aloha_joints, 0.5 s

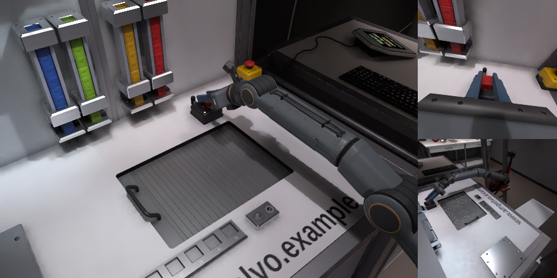R joints 89 57 30 0 34 0, 129 -1026 70, 2 -86 -51, -100 -2 -1, 29. Torso joints 392. Camera 702 -242 728, -45 -60 -66, -80 60 0
[1.553, 0.992, 0.526, 0.008, 0.590, 0.000, 0.23, 0.392]

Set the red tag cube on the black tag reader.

[1.553, 0.994, 0.522, 0.008, 0.593, 0.000, 0.46, 0.392]
